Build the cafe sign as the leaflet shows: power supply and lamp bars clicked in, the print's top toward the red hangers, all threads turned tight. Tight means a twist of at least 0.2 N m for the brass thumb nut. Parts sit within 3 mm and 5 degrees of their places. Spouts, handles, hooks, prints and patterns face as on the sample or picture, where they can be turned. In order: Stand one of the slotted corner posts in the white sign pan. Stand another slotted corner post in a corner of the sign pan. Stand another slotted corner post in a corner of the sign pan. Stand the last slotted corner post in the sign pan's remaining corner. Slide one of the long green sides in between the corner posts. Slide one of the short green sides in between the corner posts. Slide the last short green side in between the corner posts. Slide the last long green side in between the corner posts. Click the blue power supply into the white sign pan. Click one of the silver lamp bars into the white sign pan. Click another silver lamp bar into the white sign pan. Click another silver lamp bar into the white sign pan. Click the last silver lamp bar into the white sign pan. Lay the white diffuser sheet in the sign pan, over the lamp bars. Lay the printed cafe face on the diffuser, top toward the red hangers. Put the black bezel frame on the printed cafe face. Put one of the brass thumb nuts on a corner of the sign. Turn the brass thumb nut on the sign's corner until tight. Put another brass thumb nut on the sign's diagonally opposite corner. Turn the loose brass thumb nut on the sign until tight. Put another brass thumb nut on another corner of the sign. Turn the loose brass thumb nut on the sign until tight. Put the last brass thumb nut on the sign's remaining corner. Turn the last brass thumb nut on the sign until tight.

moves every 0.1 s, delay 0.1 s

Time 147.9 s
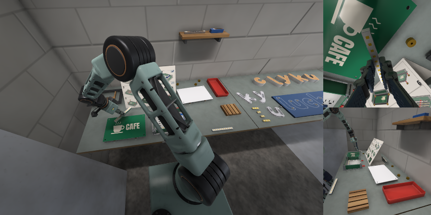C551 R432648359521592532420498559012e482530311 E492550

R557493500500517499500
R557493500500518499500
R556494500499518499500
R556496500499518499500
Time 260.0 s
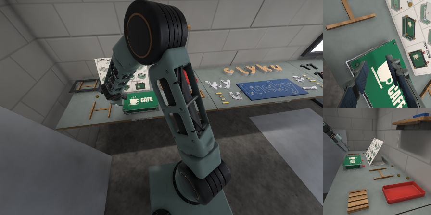C551 R428635378480580557503442581042e496518307 E492550

B510511500
B514515500
B517519500
B521523500
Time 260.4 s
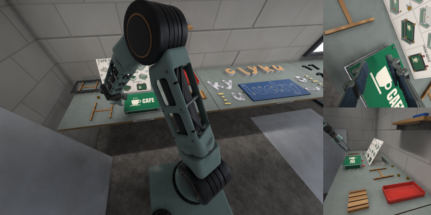C551 R428635378480579557503442581042e496518307 E492550

B524526500
B527529500
B529532500
B531534500
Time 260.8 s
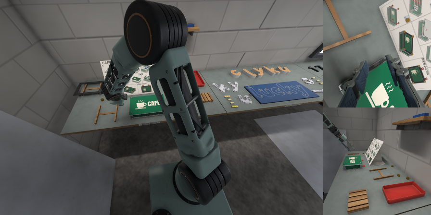C551 R428635377481580557503442581042e496518307 E492550

B532536499
B534537499
B535538500
B534538500
